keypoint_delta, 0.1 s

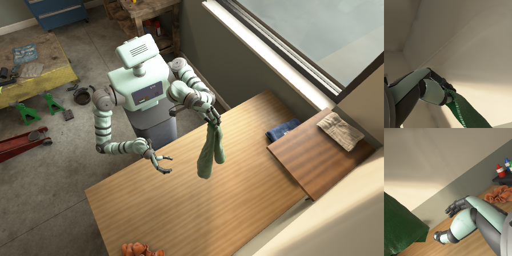R -88 1054 356, 99 14 -3, -3 0 -100, 46, tips 13 10 104, 18 69 105, 3 69 106. L 106 660 378, 60 57 -56, -51 81 27, 0, tips 13 -31 105, 19 -43 106, 4 -42 105. Base. Camera 1342, 2 88 48, 100 -3 0

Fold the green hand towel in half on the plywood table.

R500500500t500500500i500500500 L496504502509492501510492505t502476489i497515493m500508496 B500500500
